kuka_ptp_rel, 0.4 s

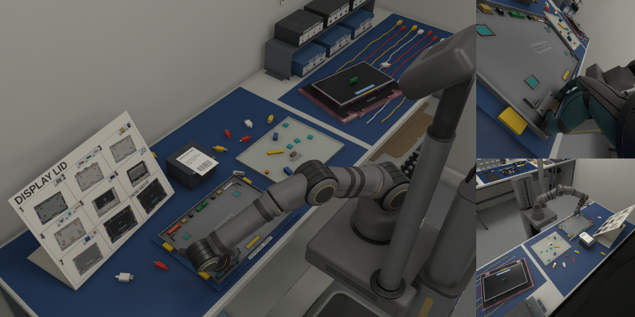R joints -65 57 1 60 -16 97 157, 294 377 12, 0 0 -100, 3 -100 0, 18, tips 14 18 90, 14 59 92, 5 37 53. Torso joints 537. Base. Camera -245 970 1169, 47 -56 -68, -76 -65 0

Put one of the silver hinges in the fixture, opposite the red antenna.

PTP_REL {A1 0.00, A2 -2.44, A3 -0.06, A4 1.75, A5 -0.74, A6 0.26, A7 -1.48}
GRIP(20.7)
SET_thumb({thumb_x -0.3, thumb_y -0.9, thumb_z 0.3})
SET_index({index_x -0.5, index_y 1.1, index_z 0.0})
